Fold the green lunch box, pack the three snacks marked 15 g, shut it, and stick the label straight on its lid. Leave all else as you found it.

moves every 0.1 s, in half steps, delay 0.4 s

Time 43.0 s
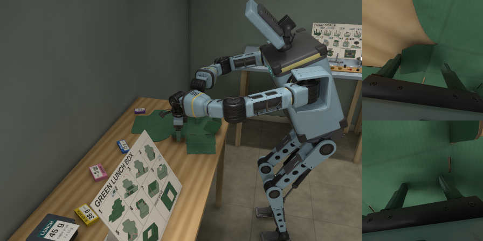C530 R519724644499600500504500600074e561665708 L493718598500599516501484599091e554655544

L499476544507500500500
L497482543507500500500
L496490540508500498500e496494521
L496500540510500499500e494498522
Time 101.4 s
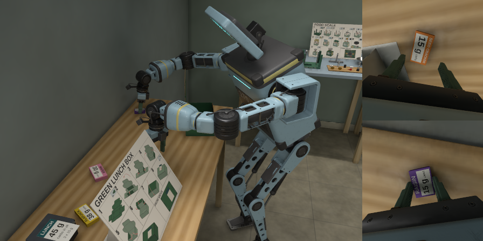C530 R432723672483598498490500599045e507657710 L467706532493599491562512577078e540648502

L497510501
L491534499500502500500
L490554496500502500497
L492562495500502500500
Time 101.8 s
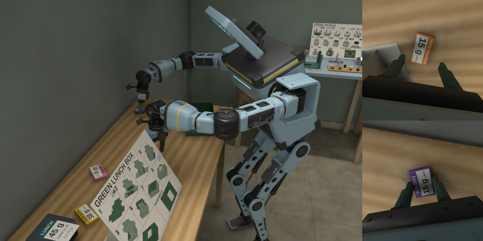C530 R432723672483598498490500599045e507657710 L467706532492599490562512577078e540649502

L492558495
L493548496
L495534497e497510508
hold
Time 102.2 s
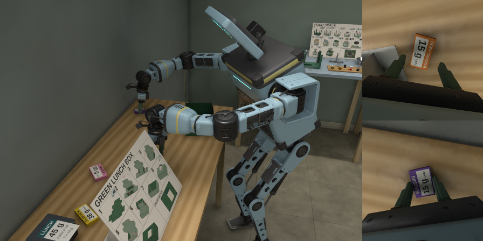C530 R432723672483598498490500599045e507657710 L466714531492599491563512577075e539654504

L498504499
L500500500
L500502500500500500478
hold
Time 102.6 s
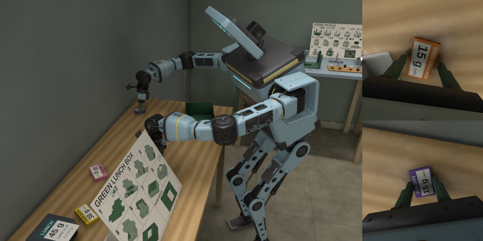C530 R432723672483598498490500599045e507657710 L465723531492599491563512576075e539657506

hold
hold
hold
L500500500500500500496
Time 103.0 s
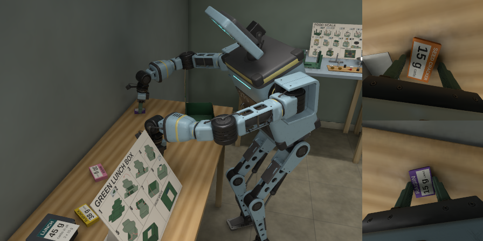C530 R432723672483598498490500599045e507657710 L465723531492599491563512576060e539657506

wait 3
R507468500 L504462505
R513432501 L511424509500498500500
R514416504 L534404517503484499500
R514432504 L562412522504468498500e519458458
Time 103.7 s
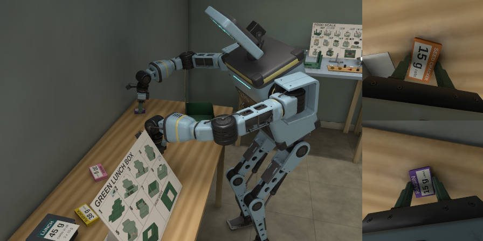C530 R432723672483598498490500599045e507657710 L465723531492599491563512576055e539657506

R508460503e503480507 L583424526506450499500e527464449
L601440527508436498500e534478446
R498498499 L611450529509430496500e536486449
L613452530509430496500e535488456
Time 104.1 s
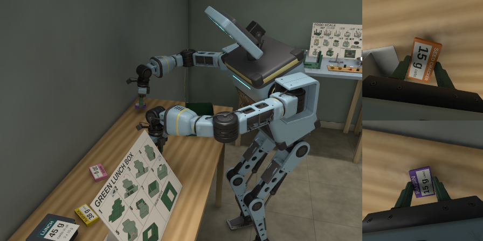C530 R434710673483598498490500599045e509652714 L470708533493599491557511581055e542649499

L609452530509434496500e534486460
L602458528509438496500
L584462524507446497500
L564472518505458496500
